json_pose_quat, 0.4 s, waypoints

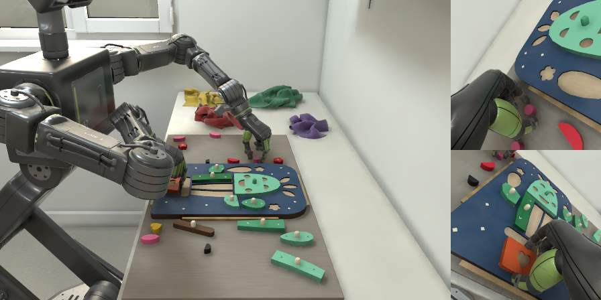R 292 37 844, 0 0 -100, 98 21 0, 29, tips 15 16 124, 14 76 125, 7 45 63, -10 42 56, -22 42 51. L 502 265 831, 0 0 -100, -95 31 0, 13, tips 15 -27 124, 15 -67 126, 7 -43 74, -10 -40 66, -21 -39 59. Base. Camera 646 -957 1433, -18 89 -43, 98 20 1
{"right": {"position": [0.292, 0.037, 0.844], "rotation": [0.001, 0.627, 0.779, 0.002], "gripper": 0.029, "thumb": [0.015, 0.016, 0.124], "index": [0.014, 0.076, 0.125], "middle": [0.007, 0.045, 0.063], "ring": [-0.010, 0.042, 0.056], "little": [-0.022, 0.042, 0.051]}, "left": {"position": [0.502, 0.265, 0.831], "rotation": [0.000, -0.586, 0.810, 0.000], "gripper": 0.013, "thumb": [0.015, -0.027, 0.124], "index": [0.015, -0.067, 0.126], "middle": [0.007, -0.043, 0.074], "ring": [-0.010, -0.040, 0.066], "little": [-0.021, -0.039, 0.059]}, "base": [0.000, 0.000, 0.000]}

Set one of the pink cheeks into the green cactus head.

{"right": {"position": [0.292, 0.037, 0.841], "rotation": [0.000, 0.624, 0.781, 0.002], "gripper": 0.015, "thumb": [0.015, 0.024, 0.123], "index": [0.016, 0.067, 0.124], "ring": [-0.011, 0.043, 0.056], "little": [-0.021, 0.041, 0.052]}, "left": {"position": [0.503, 0.265, 0.830], "gripper": 0.008, "thumb": [0.015, -0.032, 0.124], "index": [0.015, -0.062, 0.125], "little": [-0.022, -0.039, 0.059]}}
